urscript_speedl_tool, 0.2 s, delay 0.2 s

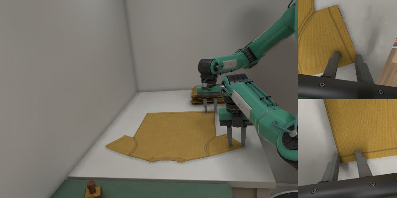R 237 464 1161, 0 100 0, -98 1 22, 32. L 254 462 830, -1 100 1, 98 1 -21, 32. Base. Camera 1259, -4 31 95, 99 12 0

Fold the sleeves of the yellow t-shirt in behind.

speedl(in_tool([0.000, 0.000, 0.000, 0.00, 0.00, 0.00]), a=5) # right
rq_move(181) # right
speedl(in_tool([0.001, 0.000, 0.010, 0.00, 0.00, 0.00]), a=5) # left
rq_move(181) # left
set_base([0.000, 0.000, 0.00])
